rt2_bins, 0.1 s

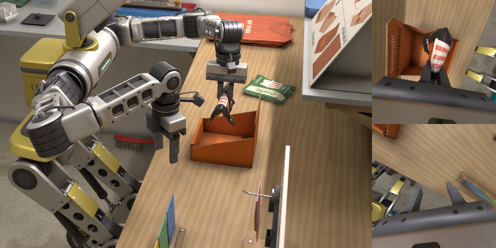R 365 -295 155, 0 0 -100, 71 -71 0, 60. L 475 -33 158, -1 -17 -99, -100 0 1, 14. Base. Camera 631 -1392 950, -16 83 -53, 98 20 1

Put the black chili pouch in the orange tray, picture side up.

0 128 128 128 128 128 128 117 131 129 114 128 128 128 228 128 128 128
